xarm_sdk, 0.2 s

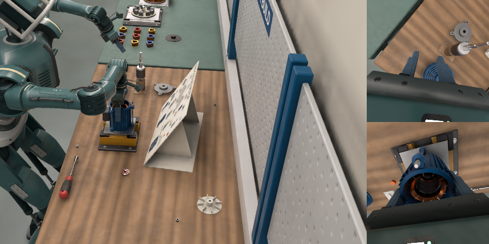R 398 1 125, 0 0 -100, -1 -100 0, 84. L 348 463 183, 45 23 -86, 45 -89 0, 40. Base. Camera 616 -1591 1211, 2 82 -57, 100 1 6
right.set_servo_cartesian([397.8, 0.9, 124.9, 179.9, -0.1, -0.4])
right.set_gripper_position(651)
left.set_servo_cartesian([348.5, 463.0, 183.3, -179.9, -30.2, 26.7])
left.set_gripper_position(311)
base.move(0.0, 0.0, 0.0)

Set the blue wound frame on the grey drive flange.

right.set_servo_cartesian([397.8, 1.9, 124.9, 180.0, -0.1, -0.4])
right.set_gripper_position(775)
left.set_servo_cartesian([347.9, 463.1, 183.5, -179.9, -30.2, 26.7])
